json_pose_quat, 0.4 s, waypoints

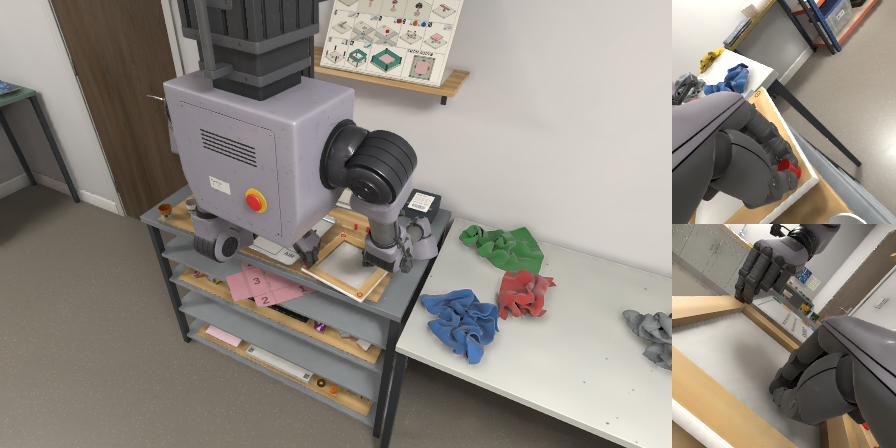R 426 -30 35, -4 40 -91, -10 91 41, 0, tips 15 48 121, 21 54 126, 5 49 123, -12 43 56, -28 41 51. L 301 132 50, 7 -10 -99, 16 98 -8, 0, tips 13 -40 123, 21 -57 126, 5 -47 123, -12 -43 56, -28 -40 51. Base. Camera -526 -490 1019, 67 42 -61, 54 -84 2
{"right": {"position": [0.426, -0.030, 0.035], "rotation": [0.008, 0.053, -0.977, -0.208], "gripper": 0.000, "thumb": [0.015, 0.048, 0.121], "index": [0.021, 0.054, 0.126], "middle": [0.005, 0.049, 0.123], "ring": [-0.012, 0.043, 0.056], "little": [-0.028, 0.041, 0.051]}, "left": {"position": [0.301, 0.132, 0.050], "rotation": [0.038, 0.078, 0.995, -0.045], "gripper": 0.000, "thumb": [0.013, -0.040, 0.123], "index": [0.021, -0.057, 0.126], "middle": [0.005, -0.047, 0.123], "ring": [-0.012, -0.043, 0.056], "little": [-0.028, -0.040, 0.051]}, "base": [0.000, 0.000, 0.000]}

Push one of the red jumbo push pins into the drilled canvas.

{"right": {"position": [0.422, -0.029, 0.028], "rotation": [0.010, 0.052, -0.978, -0.204], "thumb": [0.017, 0.061, 0.115], "index": [0.020, 0.040, 0.121], "middle": [0.005, 0.041, 0.120]}, "left": {"position": [0.301, 0.131, 0.056], "rotation": [0.039, 0.078, 0.995, -0.047], "thumb": [0.019, -0.068, 0.110], "index": [0.020, -0.039, 0.118], "middle": [0.005, -0.037, 0.117], "ring": [-0.012, -0.043, 0.055], "little": [-0.027, -0.039, 0.051]}}
